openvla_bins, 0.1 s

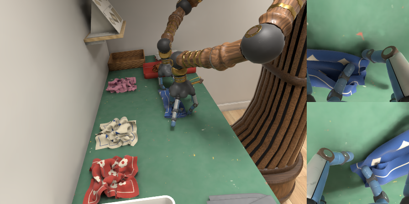R 110 -90 1312, 17 82 55, -87 38 -30, 32, tips 0 -27 179, 146 0 158, 1 25 178, -146 0 158. L 163 47 1080, 17 86 49, 87 10 -48, 32, tips 0 27 179, 146 0 158, 0 -25 178, -146 0 157. Base. Camera 644, -10 -84 -52

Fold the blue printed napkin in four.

128 128 128 125 125 134 52 128 128 128 128 128 128 128 128 128 128 128 128 128 128 128 131 125 133 54 128 128 128 128 128 128 128 128 128 128 128 128 128 128 128
